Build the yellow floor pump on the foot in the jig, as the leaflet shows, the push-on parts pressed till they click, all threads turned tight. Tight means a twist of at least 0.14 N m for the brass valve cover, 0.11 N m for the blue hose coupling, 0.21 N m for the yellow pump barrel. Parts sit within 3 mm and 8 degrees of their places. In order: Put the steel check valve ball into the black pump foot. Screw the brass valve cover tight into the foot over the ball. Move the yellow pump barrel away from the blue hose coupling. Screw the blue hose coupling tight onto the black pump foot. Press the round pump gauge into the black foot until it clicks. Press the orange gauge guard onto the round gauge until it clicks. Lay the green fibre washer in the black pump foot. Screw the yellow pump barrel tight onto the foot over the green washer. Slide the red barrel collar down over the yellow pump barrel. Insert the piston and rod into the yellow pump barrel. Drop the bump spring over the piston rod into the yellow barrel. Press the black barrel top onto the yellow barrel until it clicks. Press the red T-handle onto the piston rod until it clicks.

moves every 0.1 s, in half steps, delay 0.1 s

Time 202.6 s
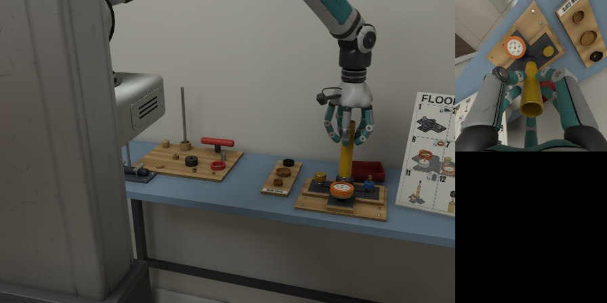C522 R573609531500600500531500595037t500474647i525492647m516522647r485521647l475492646e503489484

R496498498500394500500
R496498498500396500500
R498496499500396500500
R498496499501396498500
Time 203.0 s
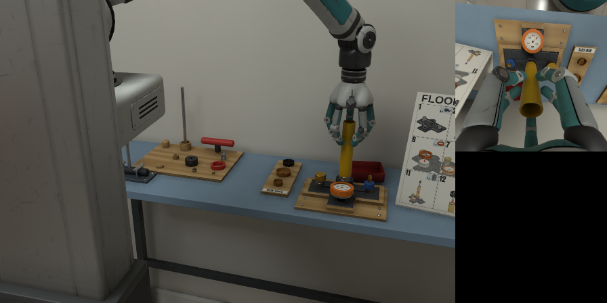C522 R573609531500600500455500589037t500474647i525492647m516522647r485521647l475492646e503489484

R498498499501396498500
R496498498500396500500
R496498498500396500500
R498496499500396500500
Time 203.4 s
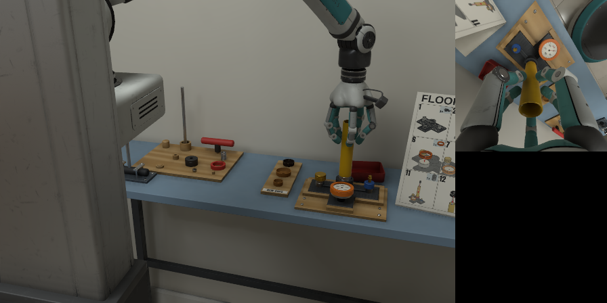C522 R573609531500600500405500533037t500474647i525492647m516522647r485521647l475492646e503489485

R498496499500406500500
R496498498500428500500
R496498498500456500500
R498498499500480500500
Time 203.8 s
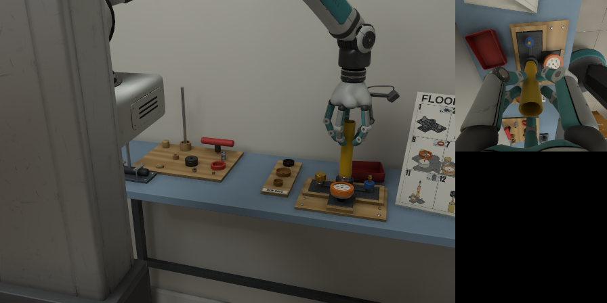C522 R573609531500600500404500472037t500474647i525492647m516522647r485521647l475492646e503489485

hold
hold
hold
R496496498501506498500t500504499i497501500m498498500r502497500l502501500
R496496498501514498500t500506499i495502500m497496500r503496500l504501500
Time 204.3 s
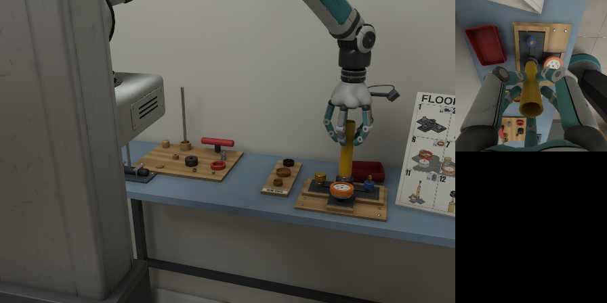C522 R573609531500600500405500467037t500474647i525492647m516522647r485521647l475492646e503489485

R498498499500528500500t500505500r503496500l504501500
R498498499500544500500t500499500i495502500m497496500r503496500l504501500
R496498498500570500500i499500500m497496500r500499500l504502500
R496498498500592500500m500500499l504502500
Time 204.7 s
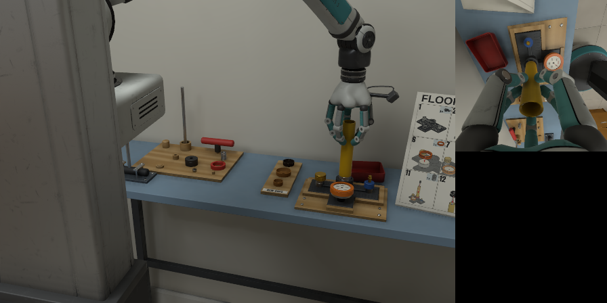C522 R573609531500600500401500487029t500477647i521493647m513518647r487518647l478493646e503488485

R498498499500602500500t500506498i493503496m496495496r504494496l505501497
R499498497500604500500t500511496i485505493m492489493r509488493l513503493
R499498497500604500500t500515493i479508488m488484489r512483488l519504488
R498498499500604500500l519504489
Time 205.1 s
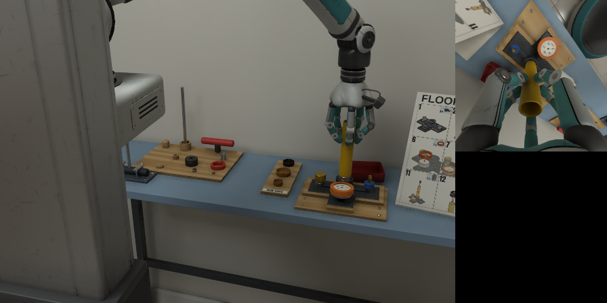C522 R573609531500600500417500556026t500478646i520493647m512517646r488517646l479495646e503489485

R498496499500604500500
R497496496500606500500
R497496496500606500500
R496496498500604500500
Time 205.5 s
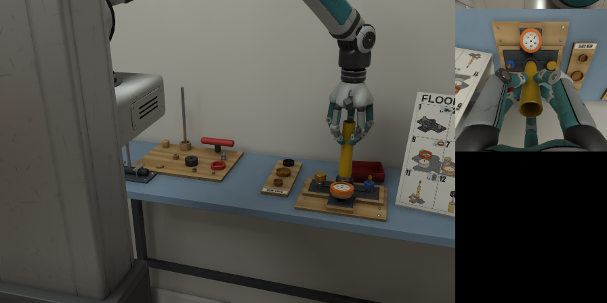C522 R573610531500600500480500598025t500479646i520493646m511516646r489516646l479496646e503489485

R496496498500604500500
R496496498500604500500
R496496498500604500500
R496496498500606500500
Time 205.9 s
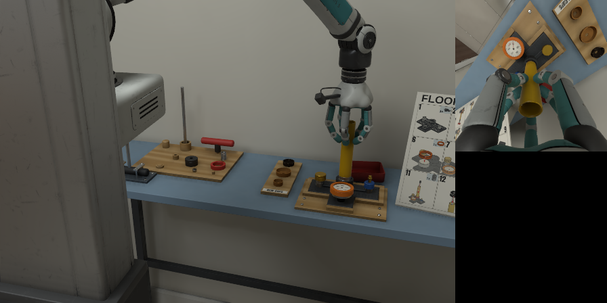C522 R573610531499600500554500584025t500479646i519493646m511516646r489516646l479496646e503489484

R496496498500606500500
R496496498500604500500
R496496498500604500500l518502490
R496496500500604500500
